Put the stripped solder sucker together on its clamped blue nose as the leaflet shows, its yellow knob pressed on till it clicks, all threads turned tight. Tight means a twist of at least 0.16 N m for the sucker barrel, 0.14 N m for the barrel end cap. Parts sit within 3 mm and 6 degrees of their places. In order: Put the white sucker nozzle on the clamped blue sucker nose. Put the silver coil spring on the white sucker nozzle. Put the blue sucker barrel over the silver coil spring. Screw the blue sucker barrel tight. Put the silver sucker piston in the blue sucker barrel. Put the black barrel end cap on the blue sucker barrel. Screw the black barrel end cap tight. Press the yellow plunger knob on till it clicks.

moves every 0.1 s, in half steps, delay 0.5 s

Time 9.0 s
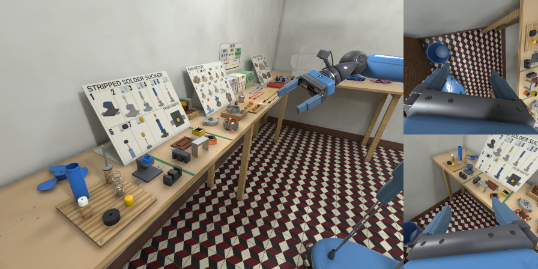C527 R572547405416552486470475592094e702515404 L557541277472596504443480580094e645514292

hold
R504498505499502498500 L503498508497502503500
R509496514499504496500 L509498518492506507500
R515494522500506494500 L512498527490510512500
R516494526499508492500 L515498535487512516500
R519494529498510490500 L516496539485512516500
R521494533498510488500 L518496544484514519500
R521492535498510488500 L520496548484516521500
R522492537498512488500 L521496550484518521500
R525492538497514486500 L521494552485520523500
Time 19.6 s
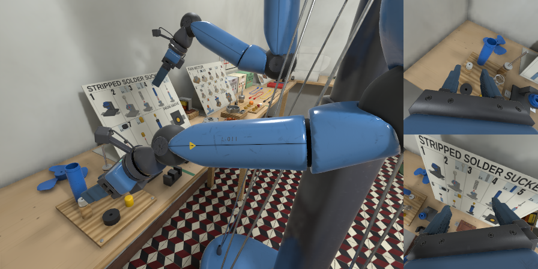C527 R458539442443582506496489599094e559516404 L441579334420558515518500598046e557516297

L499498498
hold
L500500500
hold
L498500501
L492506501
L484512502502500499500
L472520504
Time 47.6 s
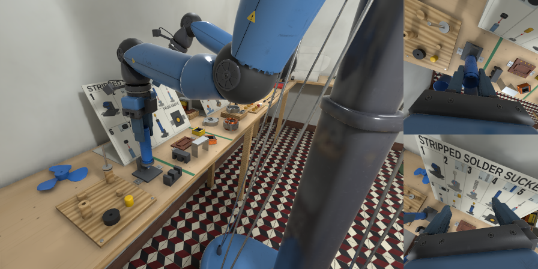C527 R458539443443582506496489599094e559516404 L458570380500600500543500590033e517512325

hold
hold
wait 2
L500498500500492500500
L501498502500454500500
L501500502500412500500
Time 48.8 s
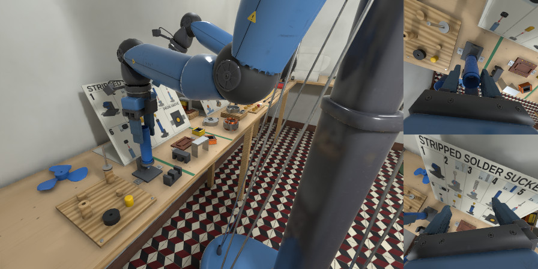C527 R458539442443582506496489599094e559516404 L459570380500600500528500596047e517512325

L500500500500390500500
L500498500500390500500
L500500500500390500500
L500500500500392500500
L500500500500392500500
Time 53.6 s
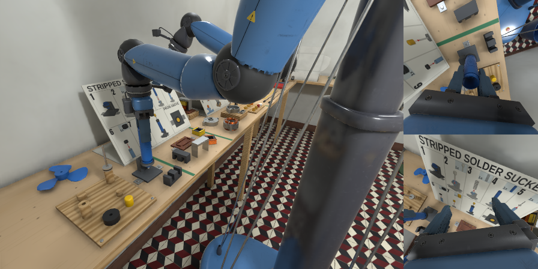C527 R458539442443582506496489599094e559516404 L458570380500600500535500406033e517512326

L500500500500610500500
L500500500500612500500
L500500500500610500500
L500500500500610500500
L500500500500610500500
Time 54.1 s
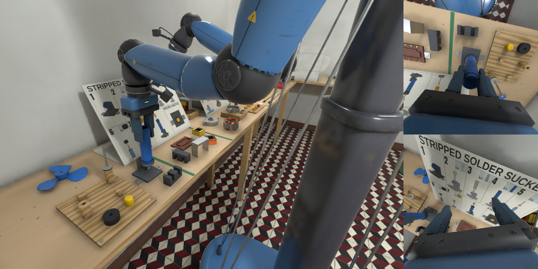C527 R458539442443582506496489599094e559516404 L458570380500600500430500429033e517512325

L500500500500608500500
L500500500500610500500
L500500500500610500500
L500500500500610500500
L500500500500610500500
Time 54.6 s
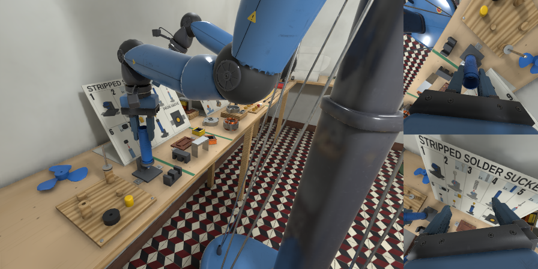C527 R458539442443582506496489599094e559516404 L458570380500600500403500525033e517512325

L500500500500610500500
L500500500500610500500
L500500500500602500500
L500500500500564500500
hold
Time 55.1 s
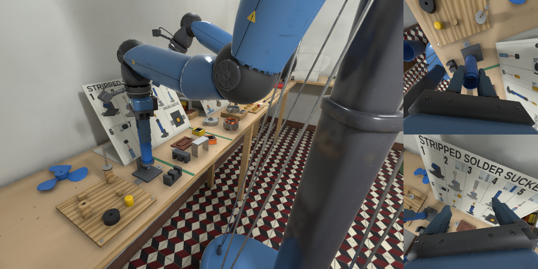C527 R458539442443582506496489599094e559516404 L458570380500600500463500593033e517512326

hold
hold
L500500500500500500514
hold
hold
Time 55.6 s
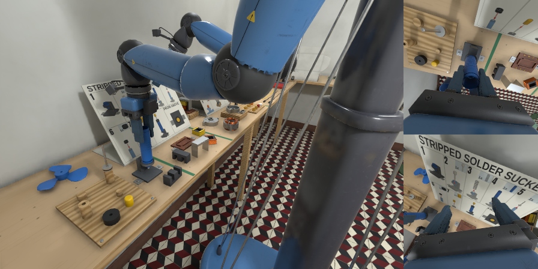C527 R458539442443582506496489599094e559516404 L458570380500600500549500587033e517512326

hold
L500498500500476500500
L500498500500430500500
L500500500500400500500
L500500500500392500500
L502500499500390500500
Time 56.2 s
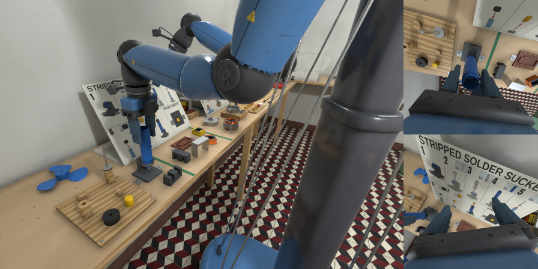C527 R458539442443582506496489599094e559516404 L458571380501600500551500586047e517512326

L500500500500390500500
L500500500500390500500
L500498500500390500500
L502500499500392500500
L502500499500392500500
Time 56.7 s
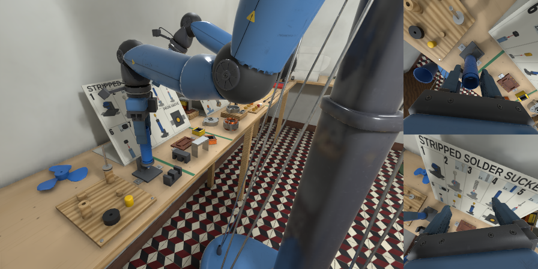C527 R458539442443582506496489599094e559516404 L458570380500600500488500599047e517512326

L500500500500390500500
L500500500500390500500
L500500500500390500500
L500498500500390500500
L500498500500390500500
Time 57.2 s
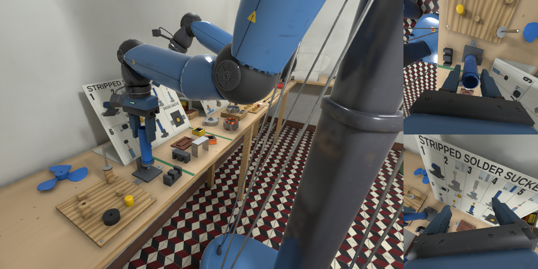C527 R458539442443582506496489599094e559516404 L458570380500600501408500540047e517512325

L500500500500390500500
L500500500502392499500
L500500500502390499500
L499500498500390500500
L500500500500392500500
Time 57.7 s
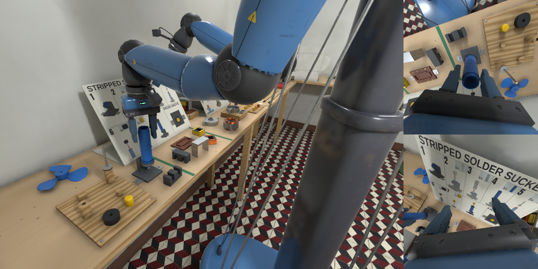C527 R458539442443582506496489599094e559516404 L458570380499600500426499432047e517512326

L502498499500392500500
L502498499500390500500
L500500500500390500500
L500500500500390500500
L500500500500390500500
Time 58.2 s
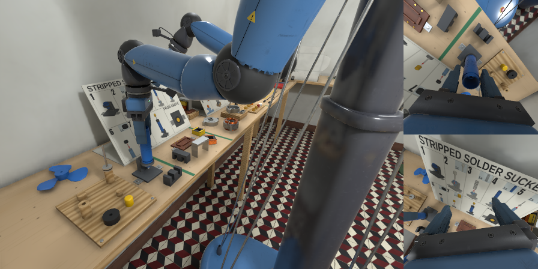C527 R458539442443582506496489599094e559516404 L458570380500600500511500401047e517512326

L500498500501390502500
L500498500501390502500
L500500500500390500500
L500500500500416500500
L500500500500460500500
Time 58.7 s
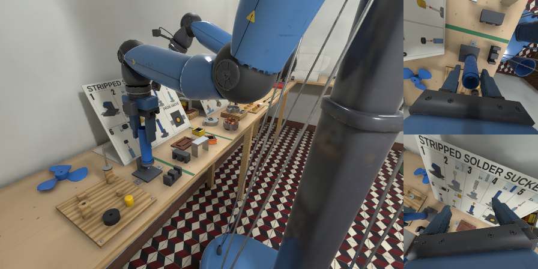C527 R458539442443582506496489599094e559516404 L458570380500600499591499459047e517512326

hold
hold
hold
L500498500500500500476
hold
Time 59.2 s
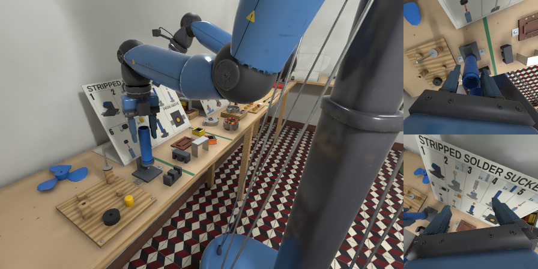C527 R458539442443582506496489599094e559516404 L458570380500600500585500552047e517512326

hold
hold
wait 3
L500500500
L500500500500526500500
L500500500500570500500
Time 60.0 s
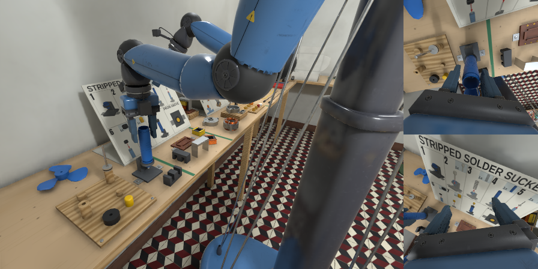C527 R458539442443582506496489599094e559516404 L458570380500600500583500556047e517512326

L500500500500598500500
L500500500500608500500
L500500500500610500500
L500500500500610500500
L500500500500610500500
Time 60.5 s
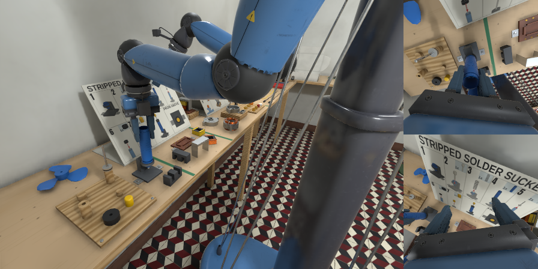C527 R458539442443582506496489599094e559516404 L458570380500600500591500542033e517512326

L500500500500610500500
L500500500500610500500
L500500500500610500500
L500500500500610500500
L500500500500610500500
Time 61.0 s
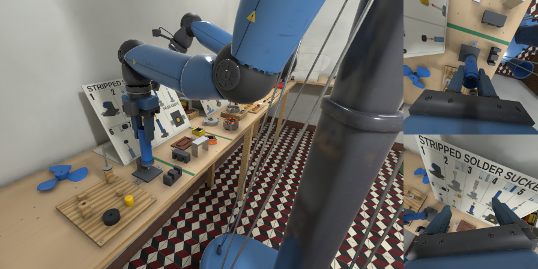C527 R458539442443582506496489599094e559516404 L458570380500600500583500445033e517512326

L500500500500608500500
L500500500500610500500
L500500500500610500500
L500500500500610500500
L500500500500610500500
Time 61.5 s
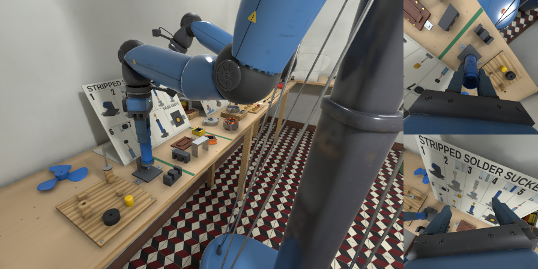C527 R458539442443582506496489599094e559516404 L458570380500600500494500400033e517512325

L500500500500610500500
L500500500500610500500
L500500500500610500500
L500500500500610500500
L500500500500610500500
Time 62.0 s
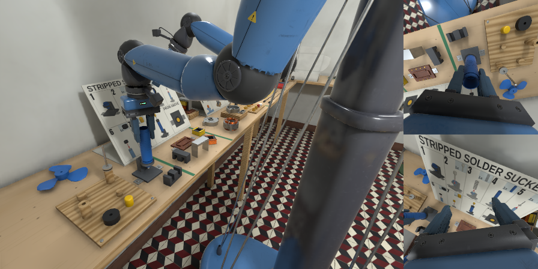C527 R458539442443582506496489599094e559516404 L458571380500600500411500454033e517512325

L500500500500610500500
L500500500501610502500
L500500500501610502500
L500500500500610500500
L500500500500610500500
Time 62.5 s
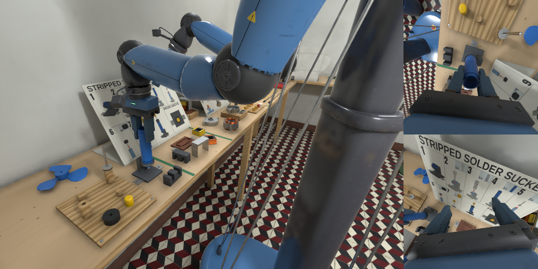C527 R458539442443582506496489599094e559516404 L458571380500600500416500554033e517512325

L500500500501610502500
L500500500500584500500
L500500500500540500500
hold
hold
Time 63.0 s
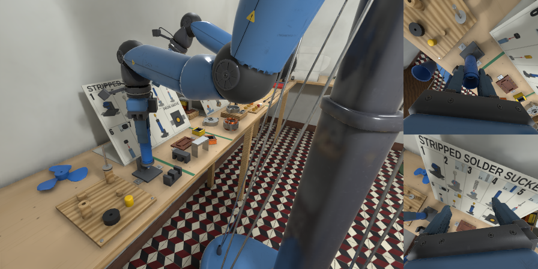C527 R458539442443582506496489599094e559516404 L458571380501600500504500600033e517512326

L500500500500500500514
hold
hold
hold
L500500500500492500500
L500500500500454500500
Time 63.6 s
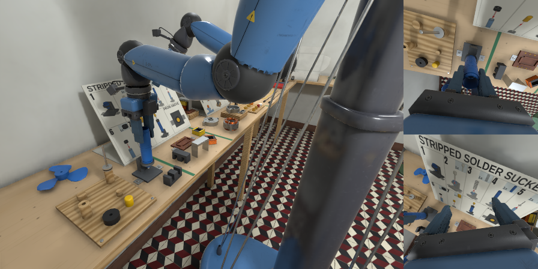C527 R458539442443582506496489599094e559516404 L458571380500600500550500586033e517512326

L500500500500414500500
L500498500500394500500
L500498500500390500500
L500500500500390500500
L500500500500390500500
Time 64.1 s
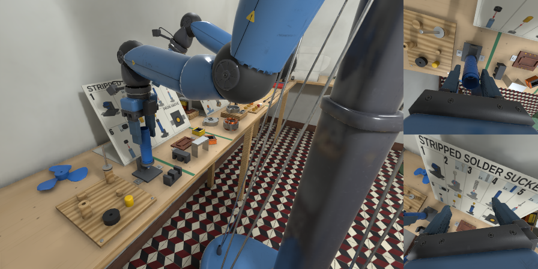C527 R458539442443582506496489599094e559516404 L458571380501600500548500587047e517512326

L502500499500390500500
L502500499500390500500
L500500500500392500500
L500500500500392500500
L500500500500390500500
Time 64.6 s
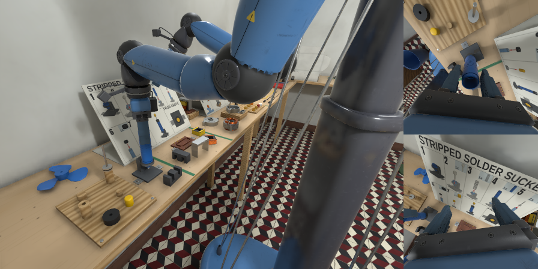C527 R458539442443582506496489599094e559516404 L458571380500600500458500591047e517512326

L500500500500390500500
L500498500500390500500
L500498500500390500500
L500500500500390500500
L502500499500390500500
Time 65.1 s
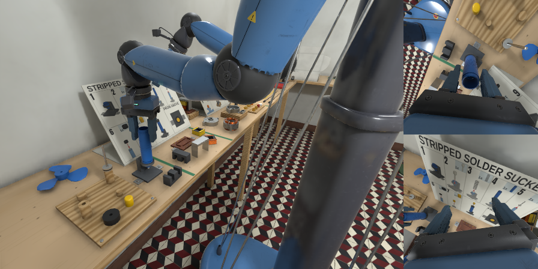C527 R458539442443582506496489599094e559516404 L458571380500600501400500510047e517512325

L502500499500390500500
L500500500500392500500
L500500500502390499500
L500498500502390499500
L499498498500390500500
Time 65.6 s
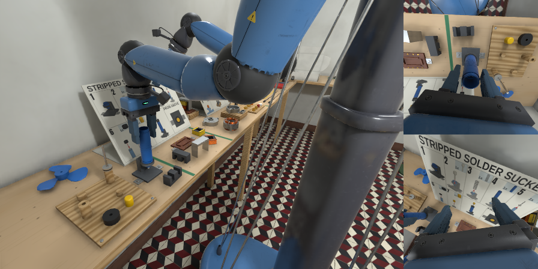C527 R458539442443582506496489599094e559516404 L458571380499600500451500413047e517512326

L500500500500392500500
L500500500500392500500
L500500500500390500500
L500500500500390500500
L500498500500390500500
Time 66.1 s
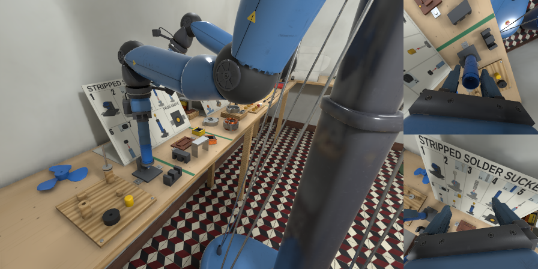C527 R458539442443582506496489599094e559516404 L458571380500600500541500409047e517512326

L500498500500390500500
L500500500500398500500
L500500500500436500500
hold
hold
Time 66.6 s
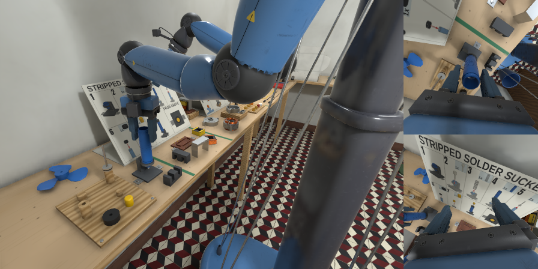C527 R458539442443582506496489599094e559516404 L458571380500600500599500489047e517512326

hold
L500500500500500500476
hold
hold
hold
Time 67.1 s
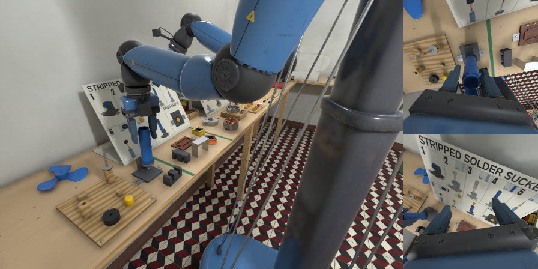C527 R458539442443582506496489599094e559516404 L458571380501600500583500556047e517512326

hold
hold
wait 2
L500498500501524502500
L500498500501568502500
L500498500500598500500
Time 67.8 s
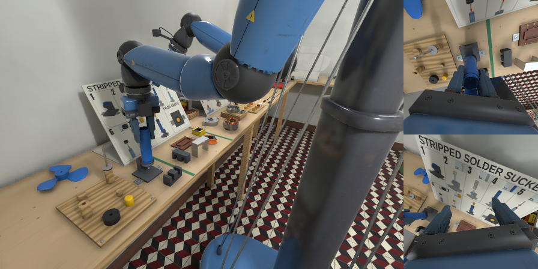C527 R458539442443582506496489599094e559516404 L458571380501600500583499556033e517512326

L500498500500608500500
L500498500501608502500
L499500498500608500500
L499500498500608500500
L500500500500608500500
L500500500500608500500
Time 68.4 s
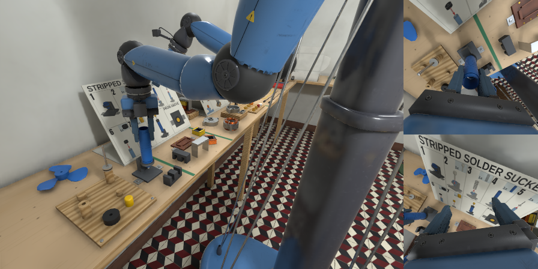C527 R458539442443582506496489599094e559516404 L458571380501600500599499515033e517512326

L500498500500610500500
L500498500500610500500
L500498500500608500500
L498498501500608500500
L498500501500608500500
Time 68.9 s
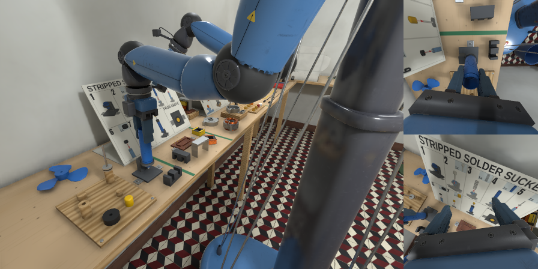C527 R458539442443582506496489599094e559516404 L458571380500600499556500417033e517512326

L498500501500608500500
L498500501500610500500
L500498500500608500500
L500498500500608500500
L500498500500608500500
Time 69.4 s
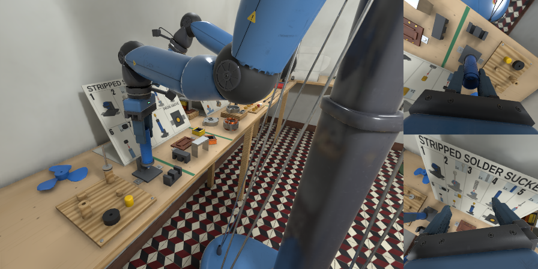C527 R458539442443582506496489599094e559516404 L458571380500600500457500410033e517512326

L500498500500610500500
L500498500500610500500
L500498500500608500500
L500498500500608500500
L500498500500608500500
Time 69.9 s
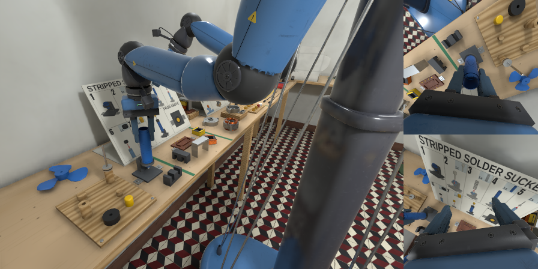C527 R458539442443582506496489599094e559516404 L458571380500600500402500479033e517512325

L500498500500608500500
L500498500500608500500
L500498500500608500500
L500498500500610500500
L500498500500590500500
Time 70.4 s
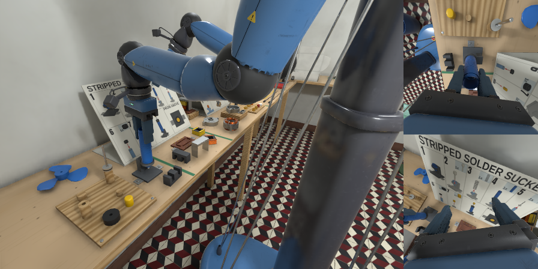C527 R458539442443582506496489599094e559516404 L458571380500600500432500574033e517512325

L502500499500554500500
L502500499500528500500
hold
hold
L500500500500502500522
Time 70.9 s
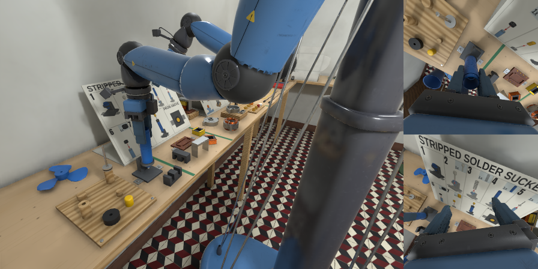C527 R458539442443582506496489599094e559516404 L458571380501600500527500596033e517512326

hold
hold
hold
hold
hold
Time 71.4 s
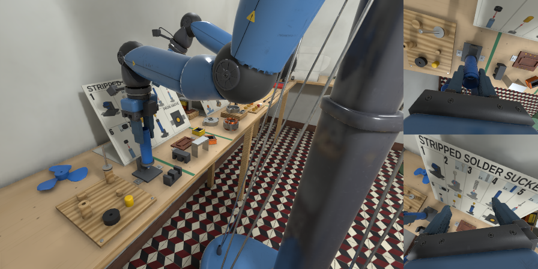C527 R458539442443582506496489599094e559516404 L458571380500600500550500587033e517512326

L500498500
L500494500504500505500
L498488501506500511500
L496480501511498517500
L493470505516496526500
L493464505517496530500
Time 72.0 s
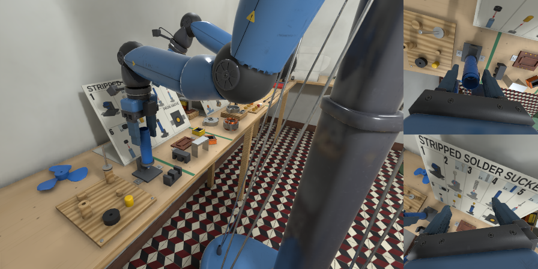C527 R458539442443582506496489599094e559516404 L458571380500600500550500586055e517512326

L492462503517496530500
L489464500516496532500
L485470493516496532500
L475478479518496532500
L466484466518496532500
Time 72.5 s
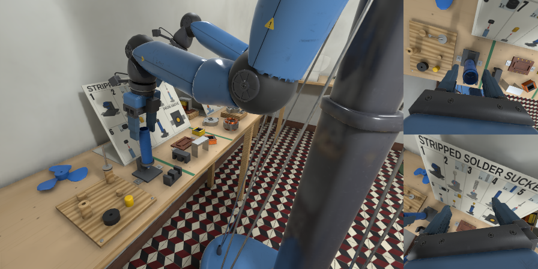C527 R458539442443582506496489599094e559516404 L457566381484598509549500587055e523514321

L463488456516496532500
L461492452516496532500
L462502454516496532500
L466514459514496531500
L476530470512498527500
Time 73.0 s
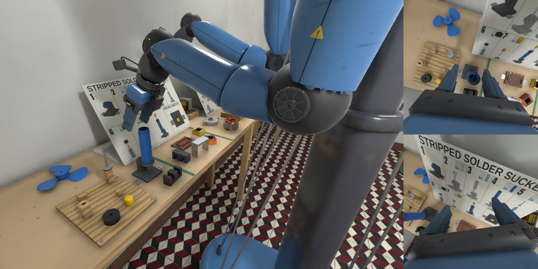C527 R458539443443582506496489599094e559516404 L452558378456587523546500589055e534517310

L482542481511498524500
L489538487508498516500
L495524493505498509500
L499512496
L500504500501500502500
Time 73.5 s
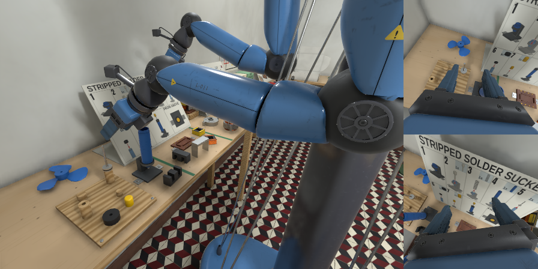C527 R458539442443582506496489599094e559516404 L442558366432566532543500590055e545518300

L500500500
hold
L498502501500500500477
L492506503
L483510506
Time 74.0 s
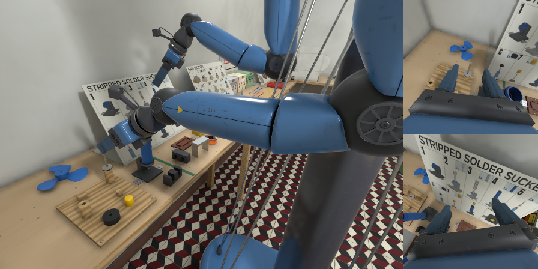C527 R458539442443582506496489599094e559516404 L440565364425556535542499591055e549517298

L474518512
L469522514
L469524514
L471522513
L478516510
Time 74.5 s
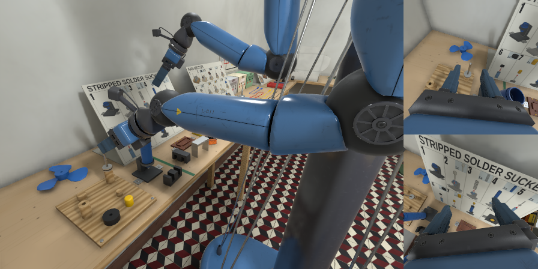C527 R458539442443582506496489599094e559516404 L439566364425556535542500591040e548517298

L488508507
L496504501
hold
hold
L500500500500500500468
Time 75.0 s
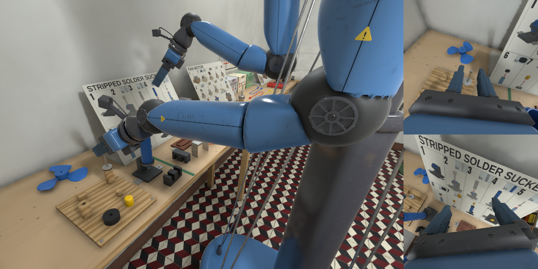C527 R458539442443582506496489599094e559516404 L431572368425556535542500591032e540518304

hold
hold
hold
hold
hold
L500496500
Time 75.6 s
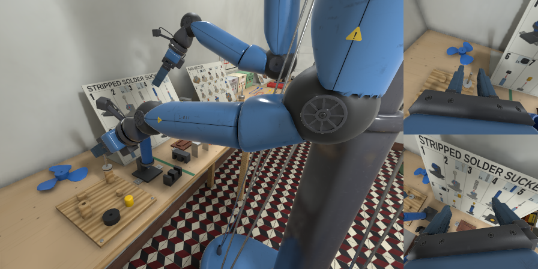C527 R458539442443582506496489599094e559516404 L430573368425556535542500591032e538518305

L500482500
L500464500
L502438499
L506420498
L522412490
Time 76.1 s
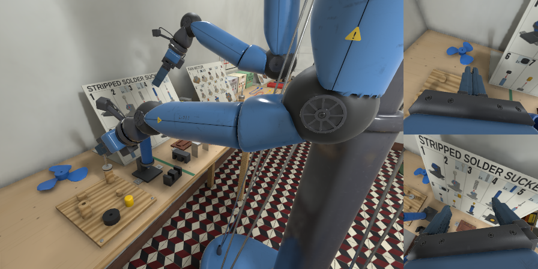C527 R458539442443582506496489599094e559516404 L430573368425556535542500591005e538518305

L540412481
L552414474
L557416470
L552426472
L541440478
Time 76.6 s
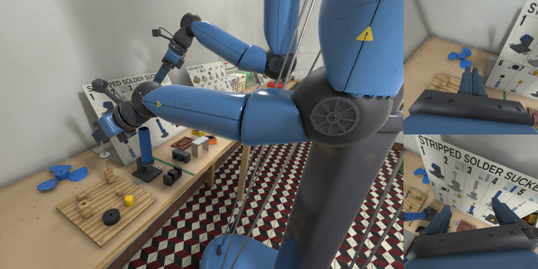C527 R458539442443582506496489599094e559516404 L430561368425556535542500591005e541518303

L527460486
L516476492
L507488495
hold
L500500500
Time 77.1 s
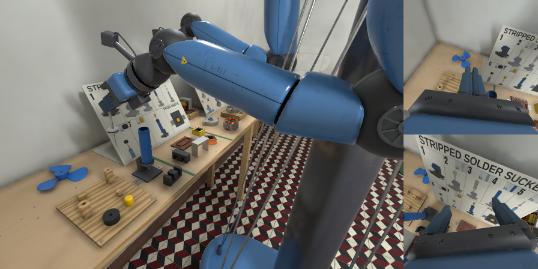C527 R458539442443582506496489599094e559516404 L445536361425556535542500591005e554516294

hold
L501500504
L506500515498504501500
L512498532498510501500
L521498558500516500500
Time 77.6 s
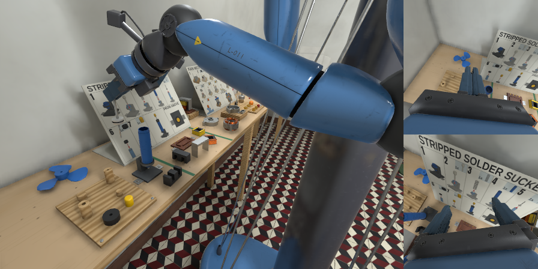C527 R458539442443582506496489599094e559516404 L448532359425556535542500591005e556516293

L530500581502522499500
L531500578500522500500
L525500563500518500500
L518504542502512499500
L510512522501508497500
L503516509500504500500
